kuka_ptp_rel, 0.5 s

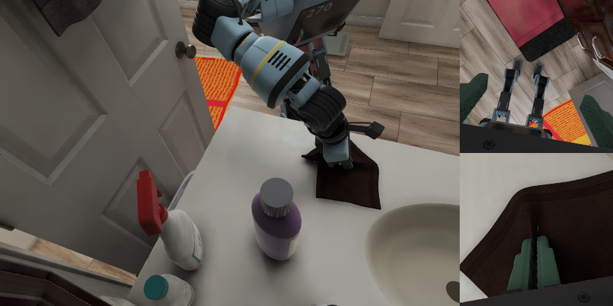R joints -37 136 49 81 128 -50 -38, 632 -289 19, 25 36 -90, 83 -56 1, 5. L joints 149 11 -80 89 121 -105 85, 400 -1 265, 0 0 -100, 0 -100 0, 110. Torso joints 393. Camera 870 -619 620, -55 10 -83, 37 92 -13

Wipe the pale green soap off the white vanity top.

R: PTP_REL {A1 -3.46, A2 -0.38, A3 2.59, A4 -9.32, A5 2.85, A6 -4.84, A7 -8.14}
R: GRIP(6.0)
L: PTP_REL {A1 0.01, A2 0.04, A3 0.02, A4 0.08, A5 0.02, A6 0.01, A7 0.05}
